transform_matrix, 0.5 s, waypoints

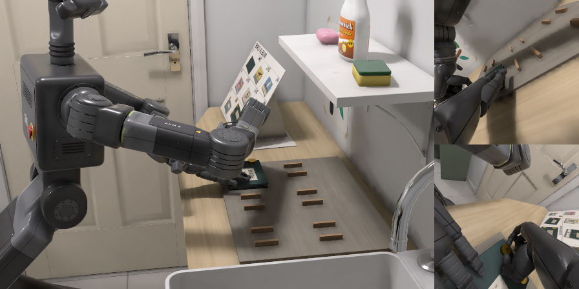R 483 -75 803, 1 0 -100, -13 99 0, 10, tips 13 29 107, 18 62 108, 6 45 63, -10 42 56, -22 42 51. L 379 -179 768, 20 -5 -98, -96 20 -21, 31, tips 56 -104 74, 27 -146 94, 4 -154 101, -18 -145 97, -40 -123 85. Base. Camera -217 -1505 1560, 38 83 -40, 90 -43 -3
right matrix: -0.991 -0.132 0.011 0.483 -0.132 0.991 0.001 -0.075 -0.011 0.000 -1.000 0.803; gripper: 0.010; thumb: 0.013 0.029 0.107; index: 0.018 0.062 0.108; middle: 0.006 0.045 0.063; ring: -0.010 0.042 0.056; little: -0.022 0.042 0.051
left matrix: -0.206 -0.957 0.205 0.379 -0.979 0.200 -0.048 -0.179 0.005 -0.210 -0.978 0.768; gripper: 0.031; thumb: 0.056 -0.104 0.074; index: 0.027 -0.146 0.094; middle: 0.004 -0.154 0.101; ring: -0.018 -0.145 0.097; little: -0.040 -0.123 0.085
base: 0.000 0.000 0.000

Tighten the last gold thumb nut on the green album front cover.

right matrix: -0.992 -0.127 0.008 0.483 -0.127 0.992 0.002 -0.074 -0.008 0.001 -1.000 0.802; gripper: 0.013; thumb: 0.013 0.026 0.108; index: 0.018 0.064 0.108; little: -0.021 0.042 0.050
left matrix: -0.214 -0.970 0.115 0.376 -0.977 0.212 -0.026 -0.177 0.001 -0.118 -0.993 0.754; gripper: 0.016; thumb: 0.056 -0.103 0.074; index: 0.027 -0.145 0.095; middle: 0.008 -0.124 0.124; ring: -0.018 -0.143 0.100; little: -0.040 -0.122 0.086
